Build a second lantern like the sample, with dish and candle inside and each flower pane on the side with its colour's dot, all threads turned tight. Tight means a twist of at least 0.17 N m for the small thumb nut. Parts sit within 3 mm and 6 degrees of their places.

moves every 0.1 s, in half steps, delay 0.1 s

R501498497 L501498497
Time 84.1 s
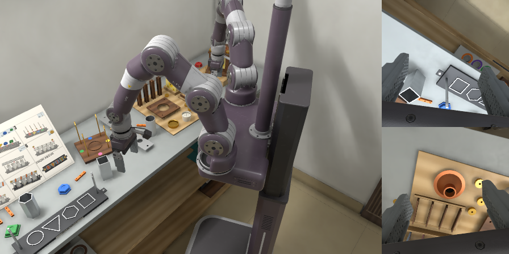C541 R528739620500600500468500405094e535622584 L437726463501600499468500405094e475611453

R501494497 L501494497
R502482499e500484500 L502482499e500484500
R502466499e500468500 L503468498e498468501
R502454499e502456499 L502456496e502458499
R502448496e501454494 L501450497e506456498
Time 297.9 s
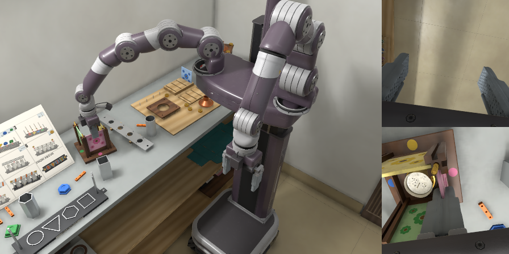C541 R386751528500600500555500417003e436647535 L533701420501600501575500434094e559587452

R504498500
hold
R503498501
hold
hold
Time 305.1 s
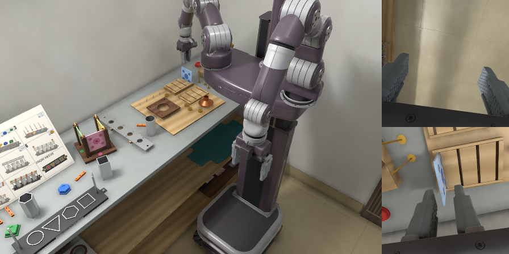C541 R488744676500600499428499430026e500637630 L542701430501600501575500434094e566587462

R500566509
R501548502
R502538499
R502530499
R500516500
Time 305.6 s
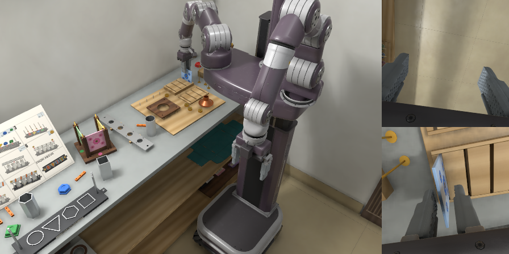C541 R488758678500600499428499430026e500651631 L542701430501600501575500434094e566587462

hold
R501498497
hold
hold
hold
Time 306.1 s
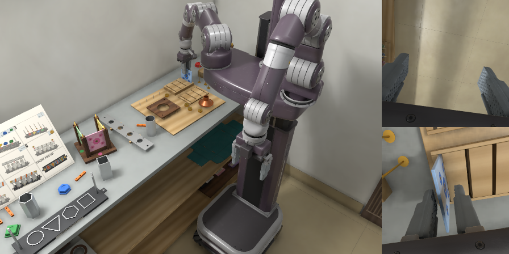C541 R488759678500600500428500430026e500652631 L542701430501600500575500434094e566587462

R501498497502502499474
hold
R499498498500500500500
hold
R500488500
R501474497
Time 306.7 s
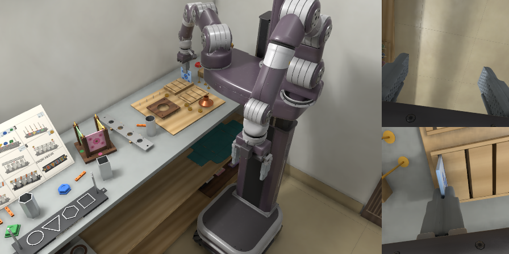C541 R488759678500600500428500431003e500651631 L542701430501600500575500434094e566587462

R501456497
R501444497
R501426497
R501404497
R501390497
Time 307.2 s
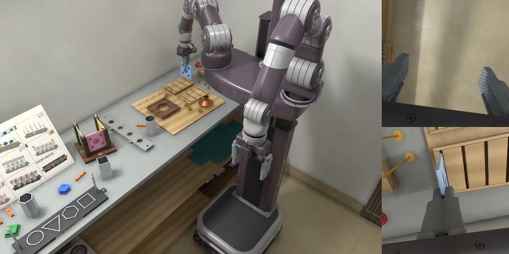C541 R488744678500600501428501431003e501635629 L542701430501600500575500434094e566587462

R501384497
R490396485498506501500
R474412464498514501500
R452440439497526499500
R436472418497536499500
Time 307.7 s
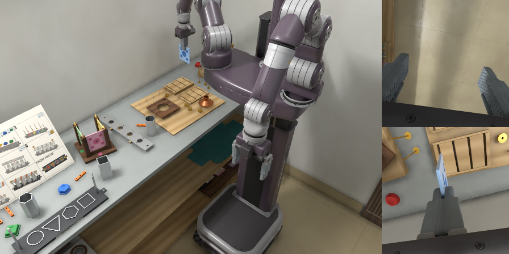C541 R484717673500600501423500437003e499613620 L542701430501600500575500434094e566587462

R427492404498540501500
R426498402498542501500
R426498402498544501500
R425498401498544501500
R426500402498542501500
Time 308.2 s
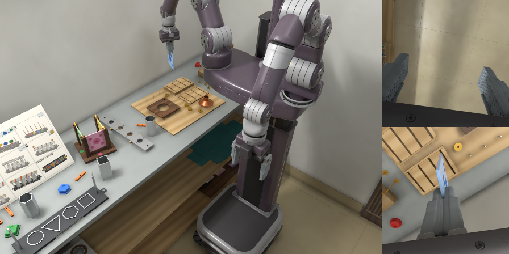C541 R463715648500600501404501471003e486605607 L542701430501600500575500434094e566587462

R424500403498542501500
R424500403498542501500
R426498402498542501500
R426498402499542503500
R426498402499544503500
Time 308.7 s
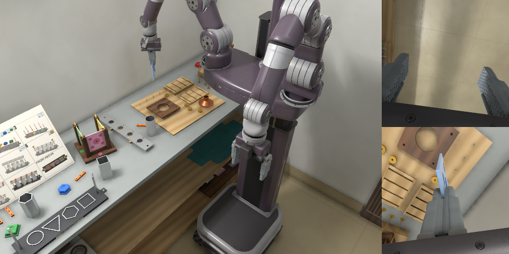C541 R442715621501600501401501511003e474603592 L541701430501600500575500434094e566587462

R424498403498544501500
R424500403498542501500
R425500405499542503500
R427500404499542503500
R426498402499542503500
